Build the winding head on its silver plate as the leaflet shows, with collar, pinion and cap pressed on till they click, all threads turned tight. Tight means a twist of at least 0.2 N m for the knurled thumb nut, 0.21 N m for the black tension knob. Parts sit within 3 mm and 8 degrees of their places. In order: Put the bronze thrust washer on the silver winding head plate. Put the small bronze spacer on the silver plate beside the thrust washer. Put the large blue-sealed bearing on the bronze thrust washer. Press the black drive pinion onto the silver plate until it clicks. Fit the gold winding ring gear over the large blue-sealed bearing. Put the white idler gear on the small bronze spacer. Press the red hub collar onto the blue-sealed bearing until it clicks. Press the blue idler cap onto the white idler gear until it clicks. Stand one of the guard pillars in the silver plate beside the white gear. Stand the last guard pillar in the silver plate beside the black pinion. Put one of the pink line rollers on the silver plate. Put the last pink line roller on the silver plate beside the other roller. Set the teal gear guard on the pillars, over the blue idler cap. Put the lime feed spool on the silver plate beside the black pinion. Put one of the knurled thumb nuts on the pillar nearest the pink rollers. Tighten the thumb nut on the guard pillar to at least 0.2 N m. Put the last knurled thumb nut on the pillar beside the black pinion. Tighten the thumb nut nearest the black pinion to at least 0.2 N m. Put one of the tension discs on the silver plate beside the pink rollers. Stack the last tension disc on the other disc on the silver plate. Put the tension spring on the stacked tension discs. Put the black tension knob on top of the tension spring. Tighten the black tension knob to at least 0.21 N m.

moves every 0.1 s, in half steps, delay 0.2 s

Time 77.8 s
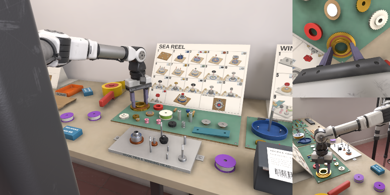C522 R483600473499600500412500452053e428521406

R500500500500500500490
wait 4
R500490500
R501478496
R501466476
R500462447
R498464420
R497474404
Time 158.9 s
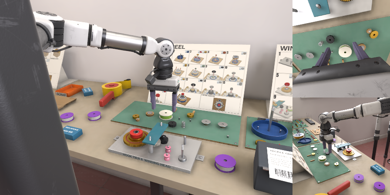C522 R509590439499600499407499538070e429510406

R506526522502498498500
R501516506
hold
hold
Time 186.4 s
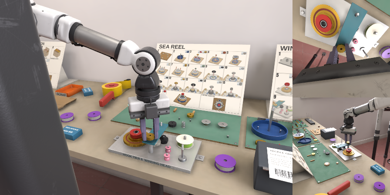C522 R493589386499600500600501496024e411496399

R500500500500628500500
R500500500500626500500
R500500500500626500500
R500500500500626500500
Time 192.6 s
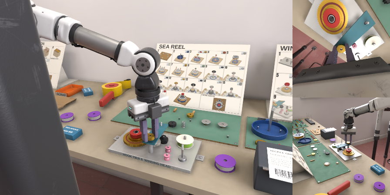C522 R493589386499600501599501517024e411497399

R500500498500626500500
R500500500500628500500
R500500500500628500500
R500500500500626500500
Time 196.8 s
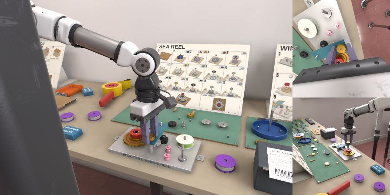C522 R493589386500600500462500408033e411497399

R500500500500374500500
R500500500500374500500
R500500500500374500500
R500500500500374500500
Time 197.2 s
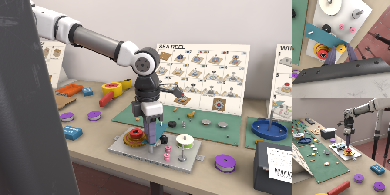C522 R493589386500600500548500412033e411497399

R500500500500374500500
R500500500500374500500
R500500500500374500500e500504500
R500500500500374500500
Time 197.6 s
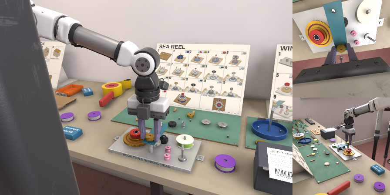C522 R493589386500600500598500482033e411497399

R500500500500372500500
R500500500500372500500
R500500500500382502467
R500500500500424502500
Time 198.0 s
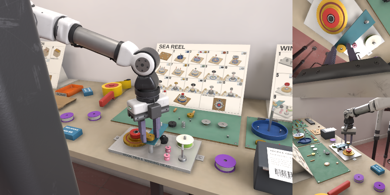C522 R493589386500600500576500565033e411497399

R500500500500468500500
hold
hold
hold
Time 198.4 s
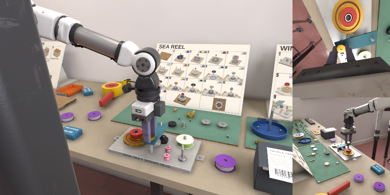C522 R493589386500600500549500587024e411497399

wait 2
R500500500500550500500
R500500500500598500500
R500500500500624500500
R500500500500624500500
R500500500500626500500
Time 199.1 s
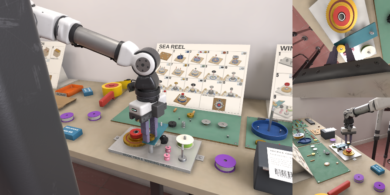C522 R493589386499600500581500558024e411497399

R500500500500626500500
R500500500500624500500
R500500500500624500500
R500500500500624500500
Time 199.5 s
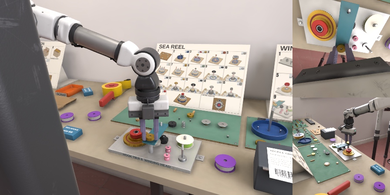C522 R493589386499600500597501474024e411497399

R500500498500626498500
R500500498500626498500
R500500498500624500500
R500500498500624500500
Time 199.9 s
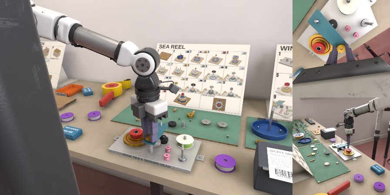C522 R493589386500600500542500409024e411497399

R500500498500626500500
R500500498500626500500
R500500498500624500500
R500500498500624500500
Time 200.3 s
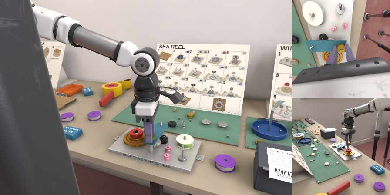C522 R493589386500600500457500410024e411497399

R500500498500626500500
R500500498500626500500
R500500498500624500500
R500500498500624500500
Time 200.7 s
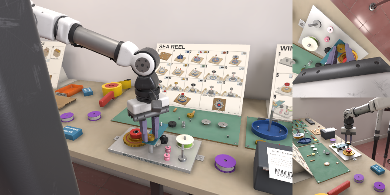C522 R493589386500600500403500476024e411497399

R500500498500624500500
R500500498500626500500
R500500498500620500500
R500500498500596500500
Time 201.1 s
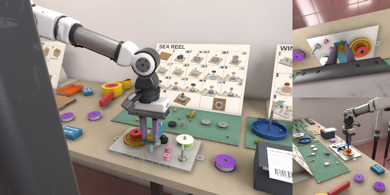C522 R493589386499600500419500559024e411497399

R500500498500570500500
R500500500500554500500
R500500500500548500500
R500500498500532500500
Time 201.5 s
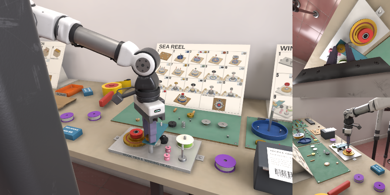C522 R493589386499600500468500595024e411497399

hold
hold
R500500498500502500510
R500500498500502500508
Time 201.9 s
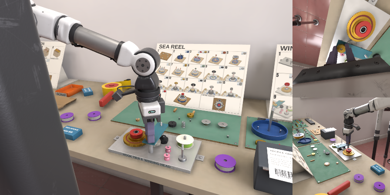C522 R493589386499600500486500599025e411497399

hold
hold
hold
hold
hold
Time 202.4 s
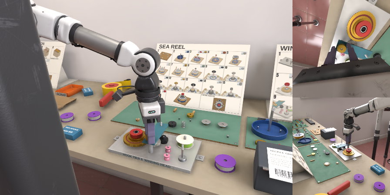C522 R493589386499600500486500599033e411497399

hold
R500488500
R502474502
R508454512500492500500
R519448526500484500500
R539468552500472500500
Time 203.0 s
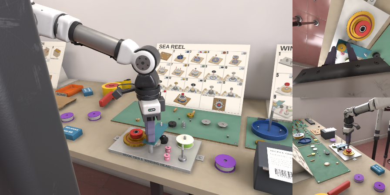C522 R494584387499600500485499599033e411494398

R556496576498462500500
R566518589498454500500
R568524591500450500507
R566524589502448500500
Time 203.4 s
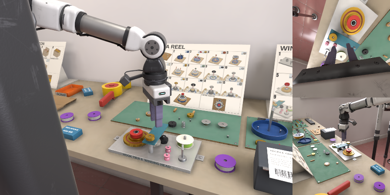C522 R502581398499600500465500594033e419495401

R566524589502446500500
R568526589502444500500
R568528591502444498500
R568526591502446498500
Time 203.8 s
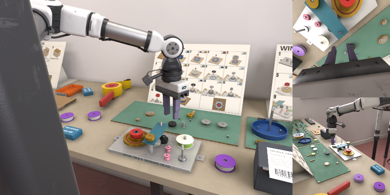C522 R518587419499600500430499571040e434501405

R564526588500446498500
R561526581500450500500
R551526571502454500500
R536526546502462500500
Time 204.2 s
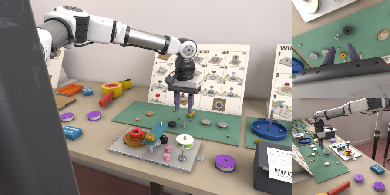C522 R529591435499600499410500544040e450510406

R516524524502470498500
R505516507502482498500
R502506502
hold
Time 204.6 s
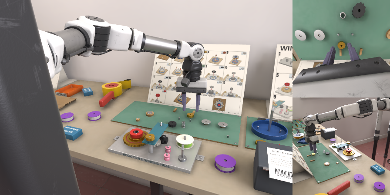C522 R535596443499600500402499519040e458514405

hold
R500504500
R500510500
R500520500
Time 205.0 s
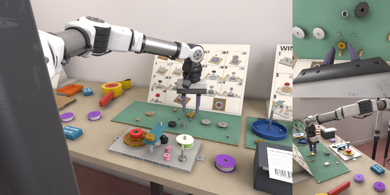C522 R536596443500600500402500519040e458514405

R500526500
R500524500
R500518502
hold
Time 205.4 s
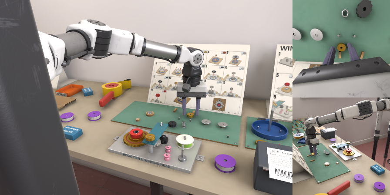C522 R536601443500600500402500519040e458517405

hold
hold
R500500500500500500460
hold
hold
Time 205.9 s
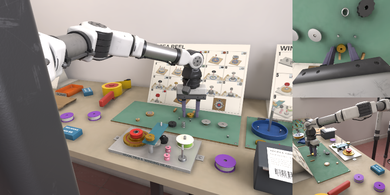C522 R536602443500600500402500519038e458517405

hold
hold
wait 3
R500490498
R498476498500496500500
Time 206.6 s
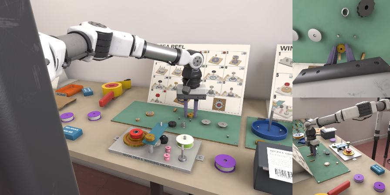C522 R536602443500600500402500519025e458517405

R492454490500480500500
R482438480500460500500
R465432460500444500500
R450436445498434500500
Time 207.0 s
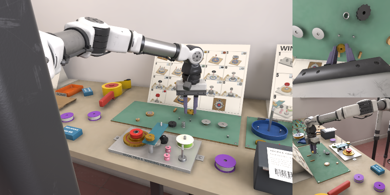C522 R534594441500600501400500505025e455511406

R440446433498426500500
R435452428498420502500
R433458426498418502500e431428480
R432462423498418502500e431434476
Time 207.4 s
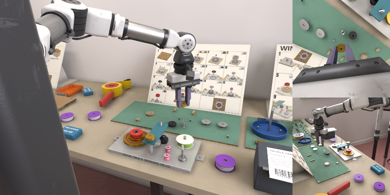C522 R523583429500600501410500456025e440498405

R430474421498418500500e422466481
R432488423498420500500e415504487
R445516440498424500500e434522493
R461540458498430500500
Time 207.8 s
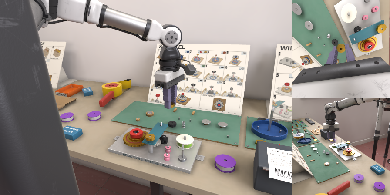C522 R509577413500600501448501414025e424490401

R482544478498444500500
R494532491500460500500
R498516498500480502500
R500506500
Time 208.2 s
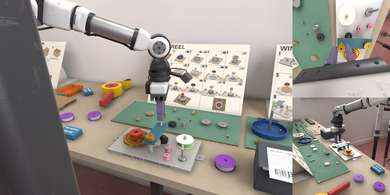C522 R503584407500600500486500401025e420493400

R500500502500498500500
R500500500
hold
hold
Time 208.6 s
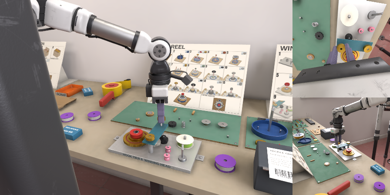C522 R503585407500600500490500400025e420493401

R500502500
R500504502
R500508502
R500510500
R500512498
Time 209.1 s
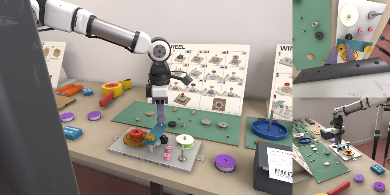C522 R503586407500600500490500401025e420494401

R500512498
R500512500
R500508500
hold
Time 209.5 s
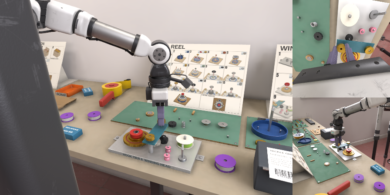C522 R503588407500600500490500401025e421495401

hold
R500504500500546500500
R500504498500592500500
R500504498500614500500
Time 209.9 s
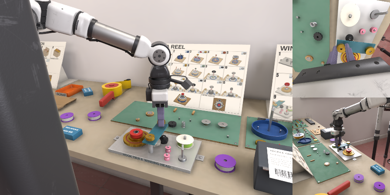C522 R503588407500600500480500402024e420495401

R500504498500616500500
R500504498500616500500
R500504498500618500500
R500504498500618500500
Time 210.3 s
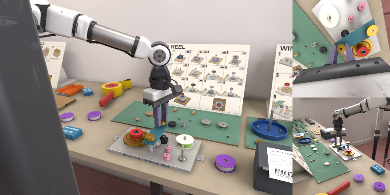C522 R503588407500600500411500455024e419498402

R500504498500618500500
R500504498500616500500
R500504498500616500500
R498504498500616502500
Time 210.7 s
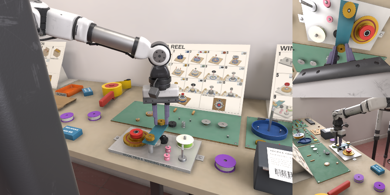C522 R503588407500600500403500525024e419500402

R498504498500618502500
R498504498500618502500
R498504498500610500510
R498504500500572500509
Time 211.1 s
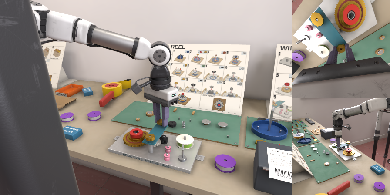C522 R503589407499600500460499592024e418502402

hold
R498504500500506502500
hold
hold
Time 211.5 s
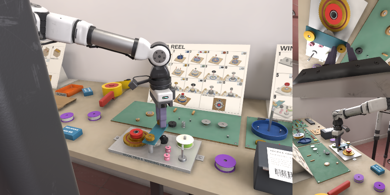C522 R503589407499600500481500598033e418503402

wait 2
R502500500500450500500
R502500500500400500500
R500500500500376500500
R500498498500374500500
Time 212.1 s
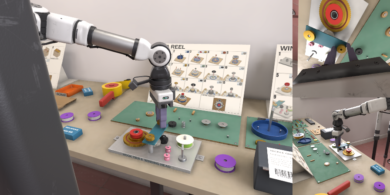C522 R503589407499600500460499592033e419502402

R500498498500374500500
R500500500500374500500
R500500500500374500500
R500500500500372500500
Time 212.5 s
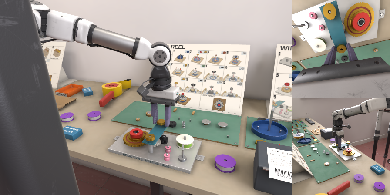C522 R503589407499600500404499527033e419500402

R500498500500374500500
R500500500500374500500
R500500500500374498500
R500500500500372498500
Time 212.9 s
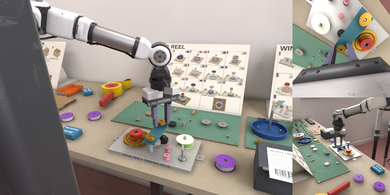C522 R503589407499600500418499442033e420498402

R500498500500372500500
R502498500500374500500
R502500500500374500500
R500500500500374500500
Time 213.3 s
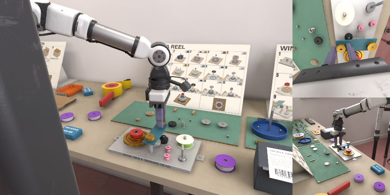C522 R503589407500600500494500400033e421495401

R500500500500374500500
R500498500500374500500
R500500500500374500500
R500500500500372500500e496506501
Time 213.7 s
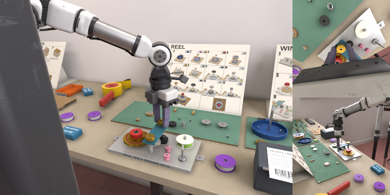C522 R504589407500600501574501432033e423492401

R500500500500372500500
R498500500500374500500
R500498500500374500500
R500500500500374500500e507486497
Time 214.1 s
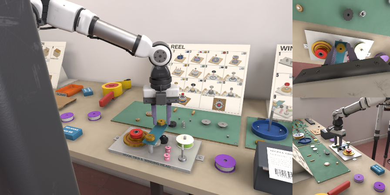C522 R503589407499600500599501516033e423491401

R500500500500374500500
R500500500500382500467
R500498500500422500500
R500500500500468500500
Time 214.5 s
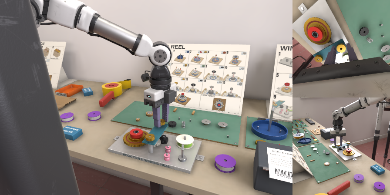C522 R503588407499600500551500586033e425488400

hold
hold
hold
hold
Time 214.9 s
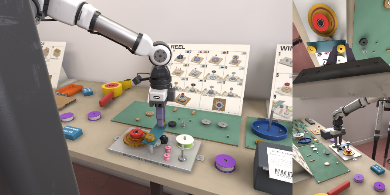C522 R503588407499600500529500596024e425487400

hold
R500500500500550500500
R500500500500600500500
R498500500500624500500
R498500500500624500500
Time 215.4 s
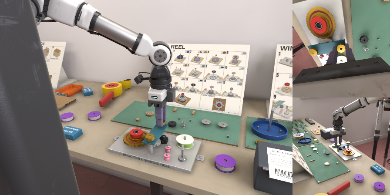C522 R503588407499600500558500581024e424488400

R500500500500626500500
R500500500500626500500
R500500500500626500500
R500500500500626500500
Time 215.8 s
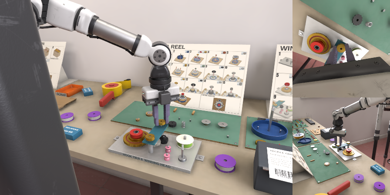C522 R503588407500600500600500495024e422492401

R500500500500626500500
R500500500500626500500
R500500500500626500500
R500500500500626500500
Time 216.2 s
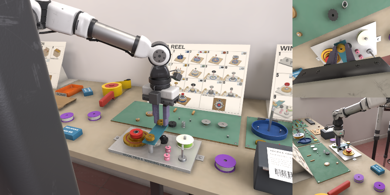C522 R503588407500600500568500427024e420496401

R500500500500626500500
R500500500500628500500
R500500500500628500500
R500500500500626500500
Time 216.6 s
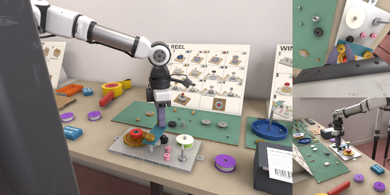C522 R503588407500600500486500401024e419499402

R500500498500626500500
R500500498500626500500
R500500498500626500500
R500500498498626500500
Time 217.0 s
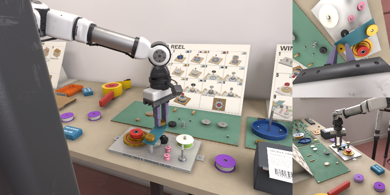C522 R503588407499600500414500449024e419501402

R498500498498626500500
R498500498500626500500
R498500498500626500500
R498500498500628500500
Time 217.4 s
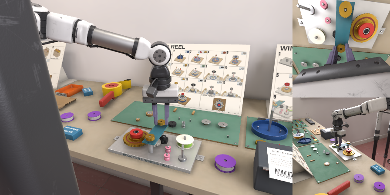C522 R503589407499600500406499534024e418503402

R498502498500628500500
R498502498500618500510
R498500500500576500509
R498500500500532502500
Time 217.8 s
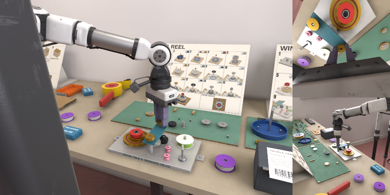C522 R504589407500600500466499594024e418504402

hold
hold
hold
hold
